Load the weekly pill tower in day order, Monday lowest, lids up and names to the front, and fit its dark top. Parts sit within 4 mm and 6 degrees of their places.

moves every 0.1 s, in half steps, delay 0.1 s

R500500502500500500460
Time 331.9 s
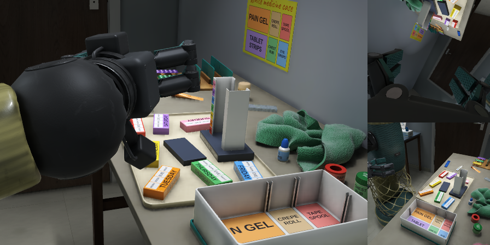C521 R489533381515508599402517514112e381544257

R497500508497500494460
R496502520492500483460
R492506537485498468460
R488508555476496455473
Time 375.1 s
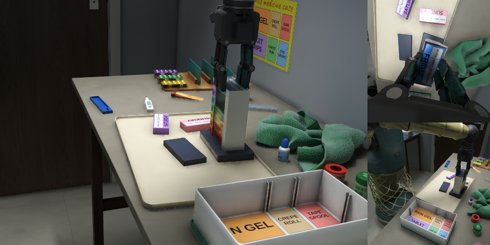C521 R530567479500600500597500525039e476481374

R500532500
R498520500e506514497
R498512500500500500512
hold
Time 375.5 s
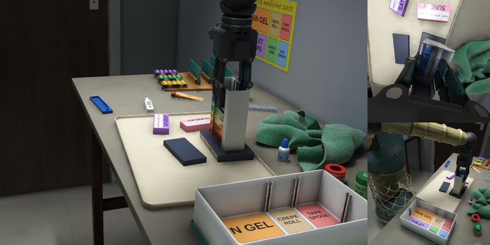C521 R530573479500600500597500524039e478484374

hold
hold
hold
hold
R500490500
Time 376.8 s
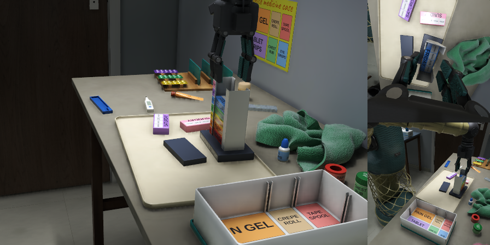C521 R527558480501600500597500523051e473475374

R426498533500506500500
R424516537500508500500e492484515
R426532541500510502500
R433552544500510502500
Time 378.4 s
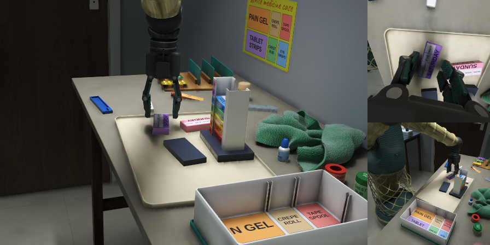C521 R492591506501600500600499504055e475479399

R500510500
R498520502
R498522502
R500516502
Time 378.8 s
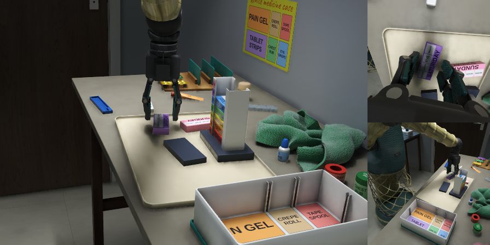C521 R492595507500600500600500504055e475480400

R500510500
R500510500500500500482
hold
hold
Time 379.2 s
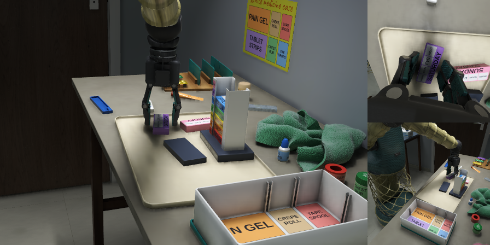C521 R492597507500600500600499504045e476481401

hold
R500496498500502500500
R506482497500516500500e497492494
R513464495500532500500e491480491
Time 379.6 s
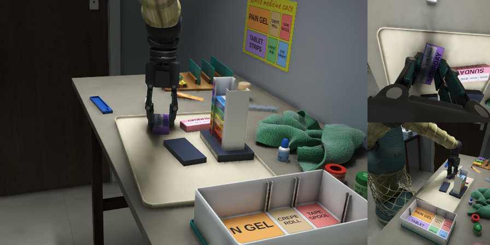C521 R492596507500600500600500502039e475480401

R521446492500546500497e483464490
R523434490500558500500e475454491
R527428489500566500500e469448493
R529424487500572500500e466446495
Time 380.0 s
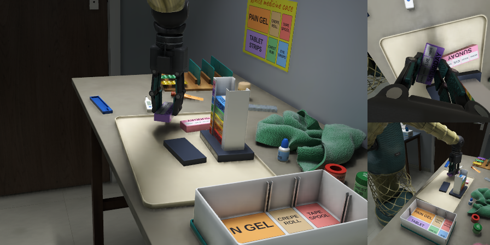C521 R496584505501600500594500465039e470471398

R532422485500576500500e464446496
R534424485500580500500e462446500
R536428483500582500500e459448504
R536432482500584500500e461452506
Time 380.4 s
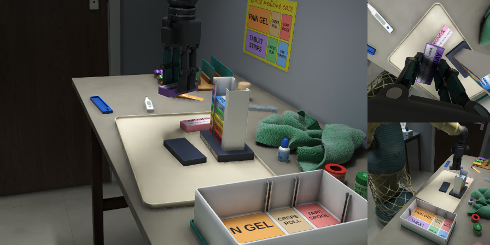C521 R504568501501600500559500419038e462459398

R538440478500584500500e463458508
R539448474500584500500e465462511
R539462470500584500500e469468511
R542474464500584500500e473472511
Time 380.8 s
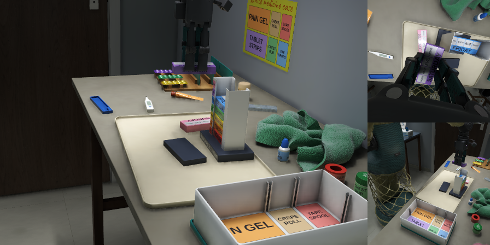C521 R513555495501600500491500400038e455451399

R542486462500584500500e475476514
R540492460500582500500e478480516
R538498462498580500500e480484518
R538504462498580500500e484488520
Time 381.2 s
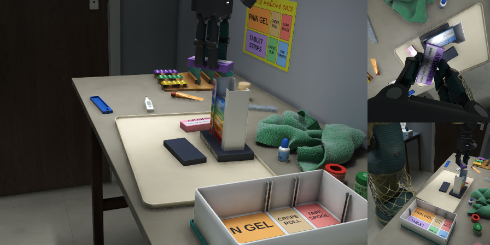C521 R521553488500600500441500419038e450447402

R536508465500574500500
R531508469500566500500
R525508472500556500500
R518508480500542498500
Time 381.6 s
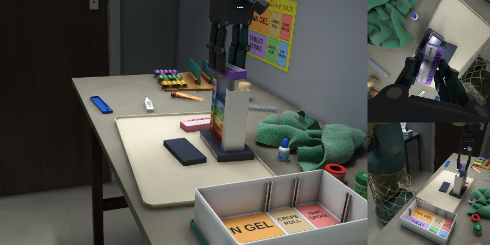C521 R529555480500600500408500461038e448445407

R511504489500524498500
hold
R500500500498500500500
hold
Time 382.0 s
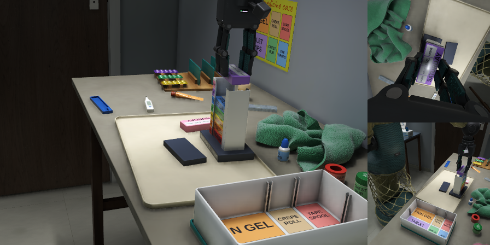C521 R531555478501600500403501476038e447445408

hold
R498508502e507506493
R496516504e509508495
R498522504e508508501
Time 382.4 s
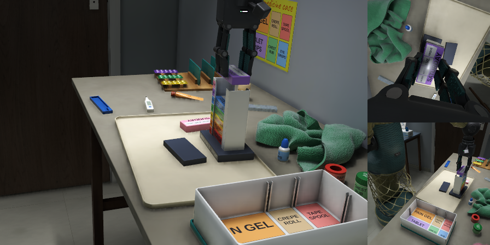C521 R530557478501600499403500475038e448446408

R498520502e506506505
R498518500e506506503
R500518500e506506503
R500526500e508508505
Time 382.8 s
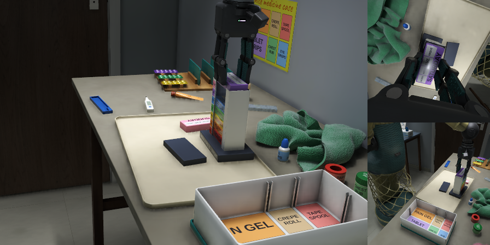C521 R530562479501600499403500475038e449448409

R500534502e509512507
R500532500e510510505
R500522500e508508503
R500512500e504504502
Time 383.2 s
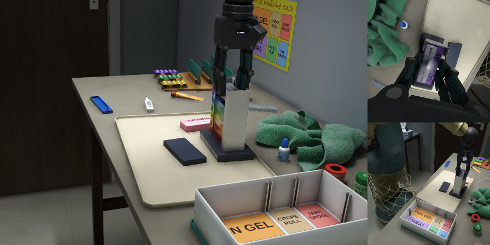C521 R530568479501600499403500475038e451450410

R498508500502500500512e502502502
R500504500
R500500500500500500500
hold
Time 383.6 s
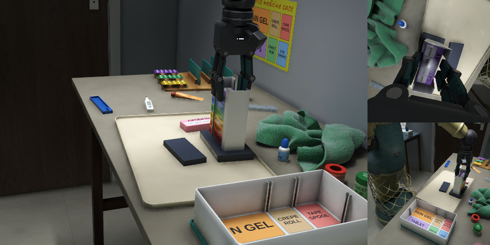C521 R530569479500600500403500475051e451450410

hold
hold
R500488500
R500474500
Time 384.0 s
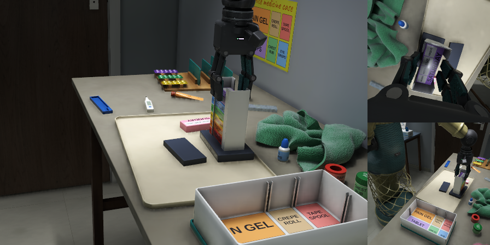C521 R530569479500600500403500475051e451450410

R498454500
R498444504500498500500e485484488
R494450518500486500500
R488462535500470500500
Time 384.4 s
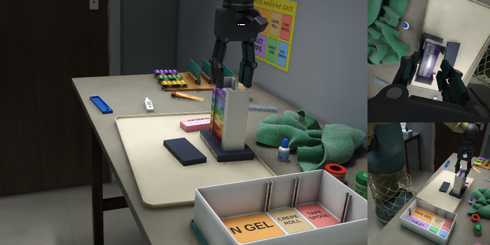C521 R530558480501600500404501471051e448447408

R481476552500456500500
R477486564500448500505
R477500568500440500500e521522512
R475510568500434500500e527528511
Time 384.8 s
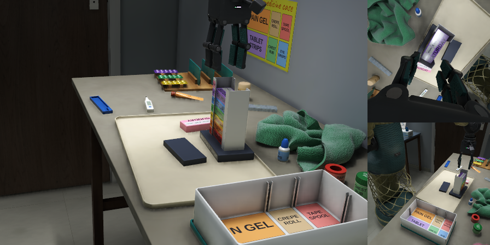C521 R526554491501600500418501442056e450449411

R476524562500432500500e529532513
R476534558500430500500e531538513
R479554546500428500500e537544508
R485568533500428500500e542548502
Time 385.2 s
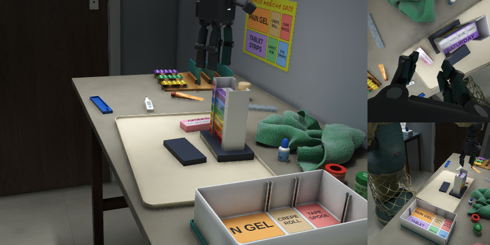C521 R520561504501600499458500409056e457457414

R488578521502428500500
R489584513502430500500
R489584507500436500500
R492580503500442500500e537552494
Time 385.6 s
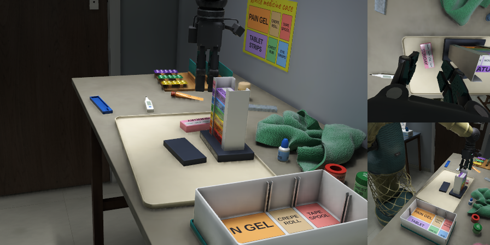C521 R518580509500600500516500401056e466468414

R492568501500452500500e533548491
R494556499500462500500
R498530500500478500500
hold
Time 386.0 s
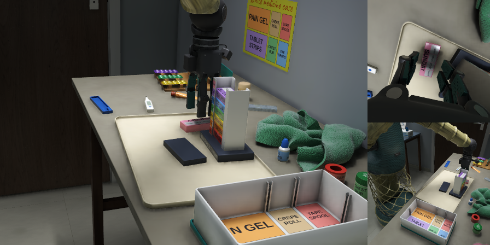C521 R516592509500600499544500410056e471476413

hold
hold
R500510498
R500520498
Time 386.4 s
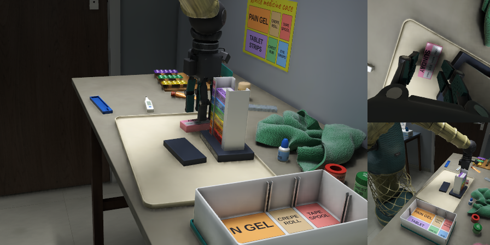C521 R517592509500600500544500410056e471477413

R500520500
R500516500
R500512500
R500510500500500498481
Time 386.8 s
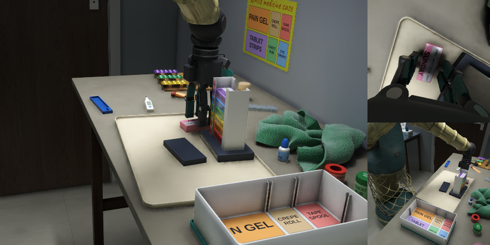C521 R517596509500600500543500410056e472478413

hold
R498500502500500500500
hold
R500496500
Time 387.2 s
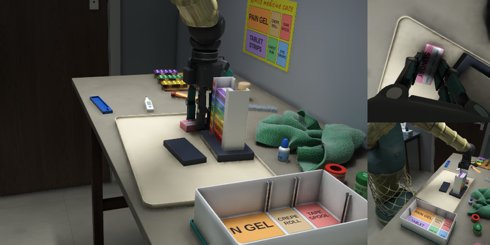C521 R516597509501600500543499410039e472478414

R498472498500490500500
R494446495500478500500e495482473
R493422491500466500500e494476461
R493410487500460500500e492472457
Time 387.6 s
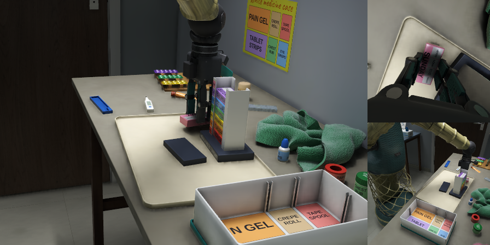C521 R516589508501600500553499415039e471475409

R493402485500454500500e491470453
R494400481500450502500e491474451
R501406474500448502500e493478451
R507414469500444500500e497486449
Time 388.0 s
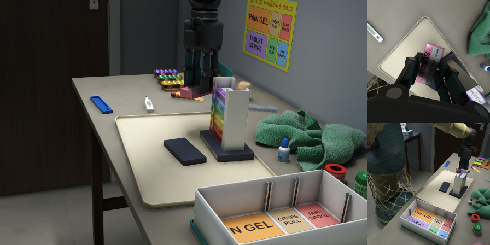C521 R515568504501600500579500439039e469468398

R514430461500444500500e503496446
R521448454498444502500e508506444
R529470447498444502500e512516445
R536486443500444500500e514524445
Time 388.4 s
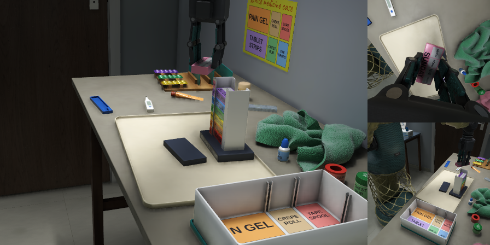C521 R519554494500600500598499482039e470469386

R540498442500448500500e515528447
R540506446500454500500e515528453
R535512453500462500500e514526463
R528512463498470500500e511522471
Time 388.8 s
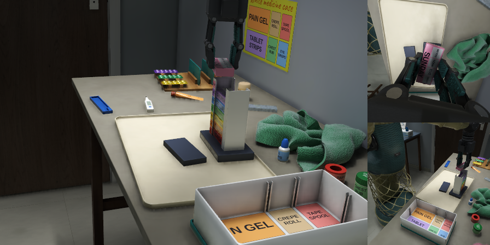C521 R527554483500600500599500514039e473475376

R514506479498484500500e506512484
R505502494500494500500e500502496
Re498498500
hold
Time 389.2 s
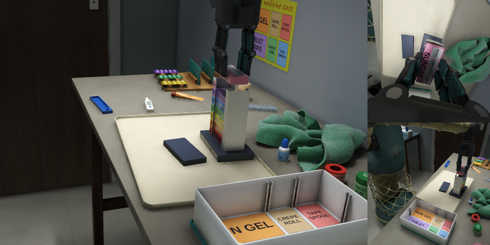C521 R530555479500600500597500525039e474477374

R500500500
R500508500
R500516502
R500520500
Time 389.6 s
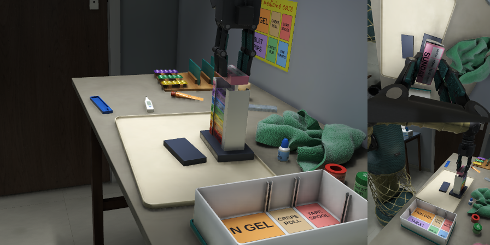C521 R530557479500600500597500525039e474477374

R500522500
R498526500
R498528502e508514501
R500522502e508514501
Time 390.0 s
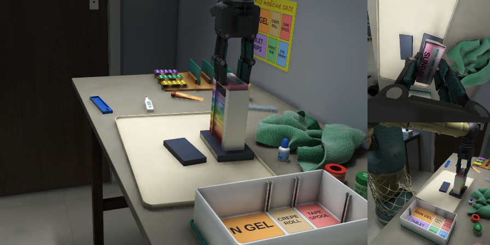C521 R530563479500600500597500525039e475479374

R500512500500500500512e504508500
R500504500
hold
hold
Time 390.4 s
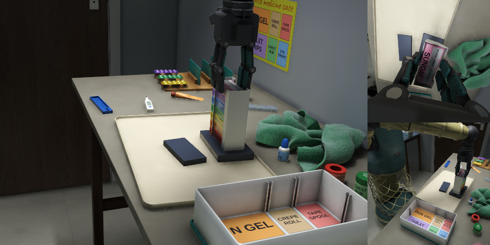C521 R530564479500600500597500525051e476480374

hold
hold
R498484498500498500500
R493470493500496500500
